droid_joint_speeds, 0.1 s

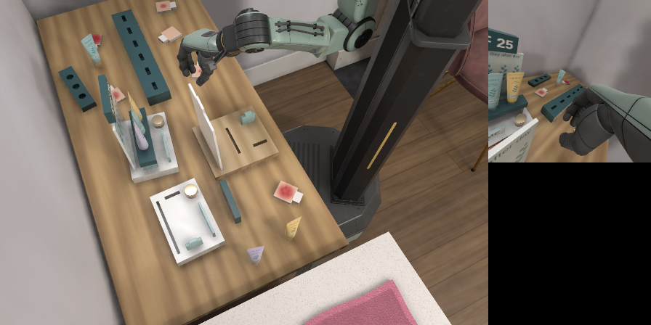R joints -39 -11 132 -42 -97 69, 444 118 159, 21 6 -98, 74 -66 12, 24, tips 20 35 149, 30 78 150, 8 78 150, -13 48 80. Torso joints 717. Base. Camera 249 795 934, 5 -48 -88, -100 -10 0

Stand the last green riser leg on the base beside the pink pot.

[-0.80, -0.17, -0.03, -0.26, -0.23, 1.10, 0.79, 0.000, 0.000, 0.000, 0.000, 0.000, 0.000, 0.000, 0.000, 0.000, 0.000, 0.000, 0.000, 0.000, 0.000, 0.000, 0.00]
